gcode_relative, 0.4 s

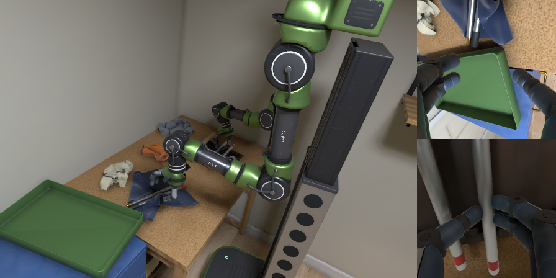R 374 -381 47, 14 -2 -99, 98 -16 14, 9, tips 0 -12 144, 12 14 146, -12 14 146. L 419 248 193, 48 -7 -88, -82 33 -47, 59, tips 0 39 145, 12 -38 147, -12 -38 147. Base. Camera 36 956 939, 25 -81 -52, -92 -37 13

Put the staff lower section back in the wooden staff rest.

T1 G91 G1 X0.0 Y0.0 Z0.0 A0.0 B0.0 C0.0 S12.3
T1 M100 (thumb) 0.0 -19.1 7.8
T1 M100 (index) 0.0 18.7 7.3
T1 M100 (middle) 0.0 18.3 7.2
T2 G91 G1 X0.0 Y0.0 Z0.0 A0.0 B0.0 C0.0 S59.6
